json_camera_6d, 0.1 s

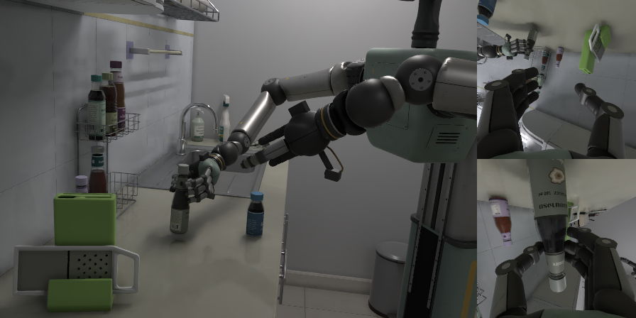R -149 83 1233, -47 42 -77, 88 16 -45, 31, tips 0 -28 144, 23 24 147, 0 20 147, -23 14 145. L 42 -6 857, -71 35 62, -55 29 -79, 60, tips 0 40 145, 23 -37 146, 0 -38 147, -23 -38 146. Base. Camera 502, 6 -97 -22
{"right": {"position": [-0.149, 0.083, 1.233], "rotation": [0.072, 0.892, 0.447, 0.878, 0.156, -0.453], "gripper": 0.031, "thumb": [0.000, -0.028, 0.144], "index": [0.023, 0.024, 0.147], "middle": [0.000, 0.020, 0.147], "ring": [-0.023, 0.014, 0.145]}, "left": {"position": [0.042, -0.006, 0.857], "rotation": [0.449, 0.893, 0.012, -0.548, 0.286, -0.786], "gripper": 0.060, "thumb": [0.000, 0.040, 0.145], "index": [0.023, -0.037, 0.146], "middle": [0.000, -0.038, 0.147], "ring": [-0.023, -0.038, 0.146]}, "base": [0.000, 0.000, 0.000]}

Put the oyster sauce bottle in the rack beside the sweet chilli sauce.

{"right": {"position": [-0.161, 0.053, 1.246], "rotation": [0.012, 0.902, 0.431, 0.837, 0.227, -0.498], "gripper": 0.016, "thumb": [0.000, -0.002, 0.134], "index": [0.023, 0.004, 0.141], "middle": [0.000, 0.002, 0.140], "ring": [-0.023, 0.005, 0.142]}, "left": {"position": [0.043, -0.006, 0.857], "rotation": [0.448, 0.894, 0.012, -0.548, 0.285, -0.786], "gripper": 0.060, "thumb": [0.000, 0.039, 0.145], "index": [0.023, -0.038, 0.146], "middle": [0.000, -0.039, 0.146], "ring": [-0.023, -0.038, 0.146]}, "base": [0.000, 0.000, 0.000]}
